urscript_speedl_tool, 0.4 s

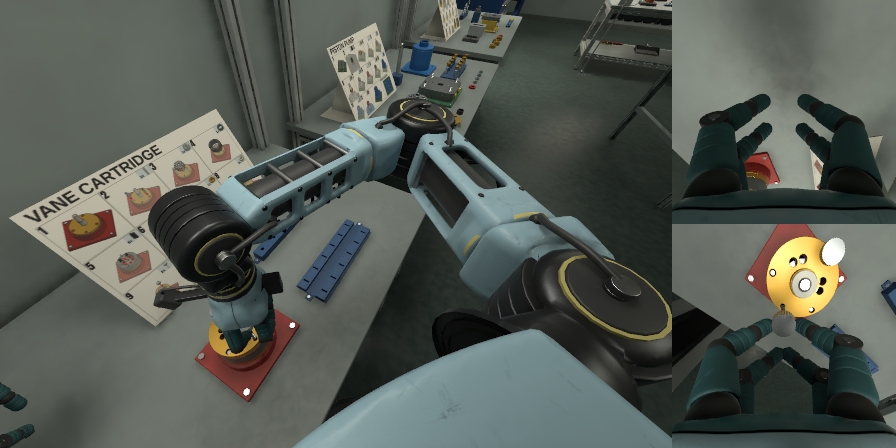R -120 406 150, 0 100 1, -19 -1 98, 19, tips 18 -18 131, 19 18 131, -19 4 130, -19 -7 130. L -448 447 18, 0 100 0, -73 0 68, 27, tips 19 22 131, 19 -22 131, -19 -22 131, -19 22 131. Base. Camera 572, 0 76 65, 100 0 0

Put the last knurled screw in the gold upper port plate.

speedl(in_tool([0.001, -0.002, 0.015, 0.00, 0.00, 0.00]), a=5) # right
rq_move(245) # right
set_thumb([0.000, 0.000, 0.000]) # right
set_index([0.000, 0.000, 0.000]) # right
set_middle([0.000, 0.000, 0.000]) # right
set_ring([0.000, 0.000, 0.000]) # right
speedl(in_tool([0.000, 0.000, 0.000, 0.00, 0.00, 0.00]), a=5) # left
rq_move(193) # left
set_thumb([0.000, 0.000, 0.000]) # left
set_index([0.000, 0.000, 0.000]) # left
set_middle([0.000, 0.000, 0.000]) # left
set_ring([0.000, 0.000, 0.000]) # left
set_base([0.000, 0.000, 0.000])
